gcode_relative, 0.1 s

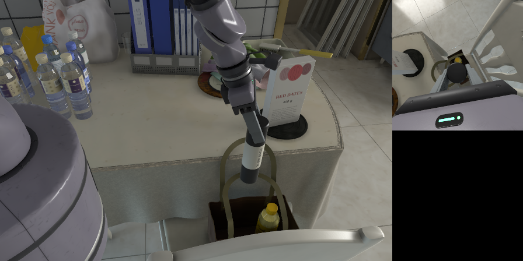R 479 -272 986, 20 -34 -92, -86 -51 0, 47. Camera -29 -483 1450, 59 46 -66, 61 -79 0

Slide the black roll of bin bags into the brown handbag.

G91 G1 X-0.2 Y-2.1 Z-18.7 A0.0 B0.1 C-0.4 S37.6
